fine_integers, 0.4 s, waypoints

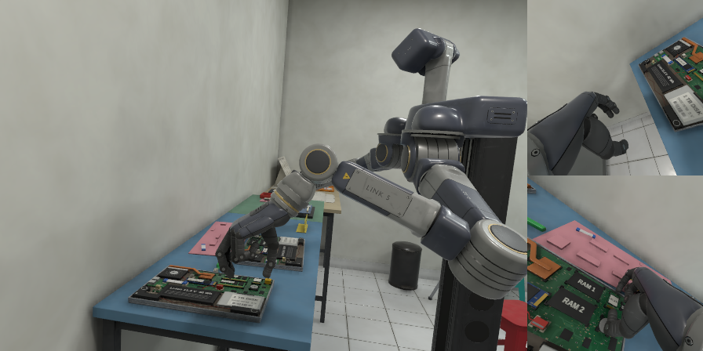R 547 -255 16, 5 12 -99, 100 6 6, 21, tips 16 22 106, 17 71 109, 6 44 64, -10 42 58, -21 41 52. L 434 426 152, 0 0 -100, -98 -20 0, 52, tips 15 -13 124, 24 -80 125, 7 -80 125, -10 -40 66, -22 -39 60. Base. Camera 309 1058 404, 17 -98 -11, -98 -18 7
54693,-25472,1561,-21151,-22520,-1945,2123,1565,2164,10634,1737,7129,10868,638,4444,6419,-972,4187,5797,-2122,4081,5239,43389,42648,15228,24328,-19875,-38,5165,1499,-1323,12415,2387,-7990,12517,661,-7988,12540,-1020,-3995,6609,-2164,-3897,5957,0,0,0

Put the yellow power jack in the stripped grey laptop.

54686,-25428,4957,-21166,-22533,-1981,2059,1565,2164,10734,1737,7129,10768,638,4344,7158,-972,4087,5997,-2128,3960,5556,43383,42633,15239,24325,-19872,-20,5199,1504,-1265,12415,2385,-7987,12522,664,-7984,12541,-1026,-3987,6612,-2142,-3947,5970,-11,3,3
